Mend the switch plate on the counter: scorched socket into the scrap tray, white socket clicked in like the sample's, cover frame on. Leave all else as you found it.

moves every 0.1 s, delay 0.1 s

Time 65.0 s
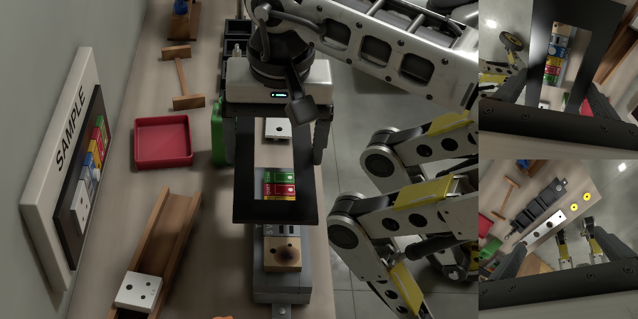C545 R515591484500600500547500588110e572549526 L510623377500600500400500502092e571577340

L478498549
L481500542
L484500537
L488501527501499500500e457540520
Re500499501 L492500517e476518514
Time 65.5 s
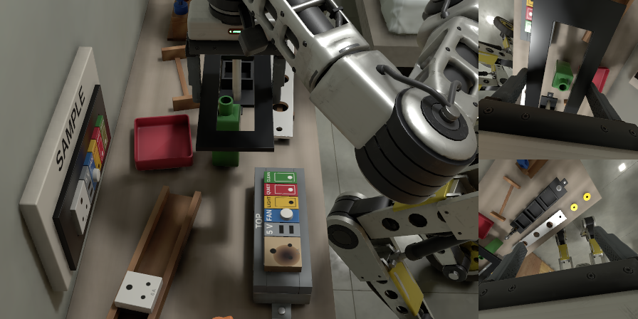C545 R515591484500600500547500588110e572549526 L499621401500600499400500501092e537593346

Re500501501 L494499513e487502509
L494498513500501501500e488499509
Re500500501 L494499514e488498509
L495500513
L495500511
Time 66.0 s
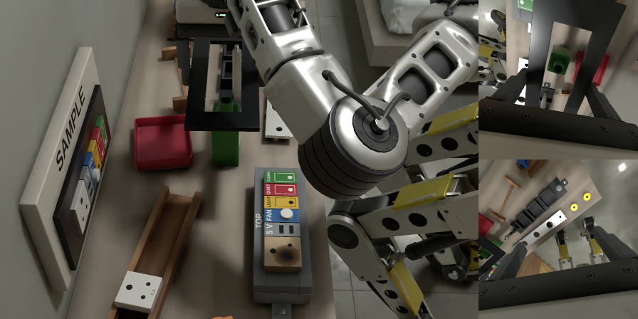C545 R514591484500600500547500588110e572549526 L496621409500600500400500501092e528597352

L495500511
Re500501500 L495499512e490499509
L492499518500499500500e485498513
Re500500501 L485500534e474496527
Re500501501 L478501550e467490539
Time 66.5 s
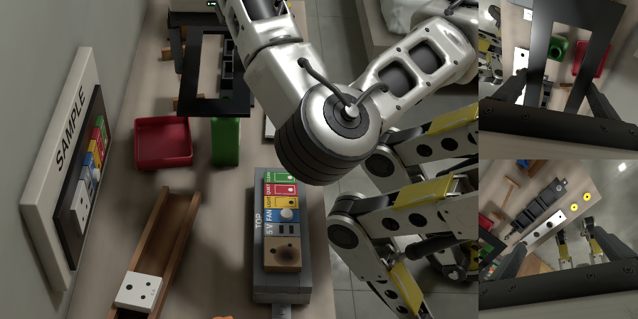C545 R515591484500600500547500588110e572549526 L493621416500600500400500500092e522597358

L475501557e469483543
L475505556e474481544
L476514551501499501500
L480524544
L487535530
